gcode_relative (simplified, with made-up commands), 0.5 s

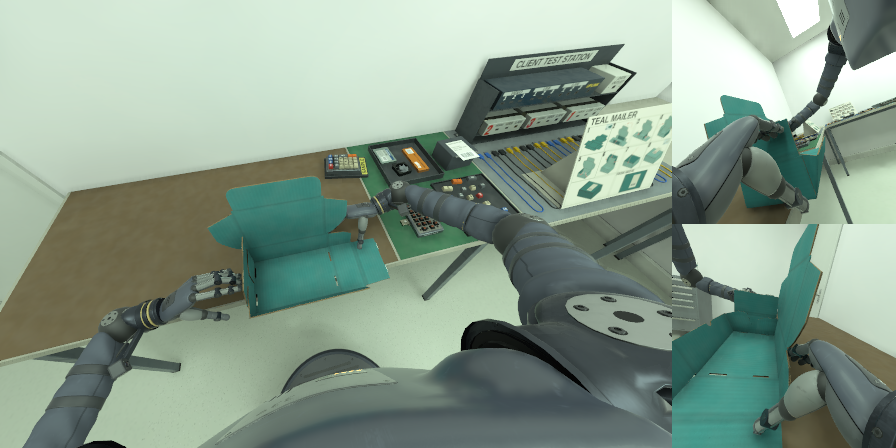R 474 -133 837, -38 52 -77, 34 85 41, 96, tips 24 -12 123, 21 106 124, 4 107 125, -13 107 122, -28 104 103. L 339 180 891, -8 -85 -52, -23 52 -82, 96, tips 15 12 123, 21 -106 124, 4 -106 125, -13 -107 122, -28 -104 102. Base. Head -15 54. Camera 118 -17 1426, 57 -15 -81, -26 -97 0

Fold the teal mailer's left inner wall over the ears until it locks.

T1 G91 G1 X-0.3 Y-0.1 Z0.3 A-0.1 B-0.3 C0.3 S95.5
T1 M100 (thumb) 1.0 -1.1 0.3
T2 G91 G1 X-19.4 Y-40.8 Z-13.1 A-5.0 B7.6 C23.2 S96.0
T2 M100 (middle) 0.0 -1.3 0.1
